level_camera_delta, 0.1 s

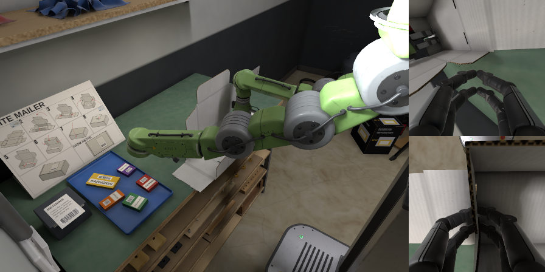R 147 710 934, 0 100 0, -62 0 -79, 0, tips 18 -7 146, 18 6 146, -18 7 145, -18 -5 145. L -136 649 756, 31 66 69, -66 67 -34, 0, tips 18 6 147, 18 -8 147, -18 -7 147, -18 7 147. Base. Camera 727, -2 62 78, 100 4 0

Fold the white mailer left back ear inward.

R503509497499500499500t501525485i500466478m500467480r500532479 L502517510494495495500t500491495i500512494m500511494r500488494 B500500500
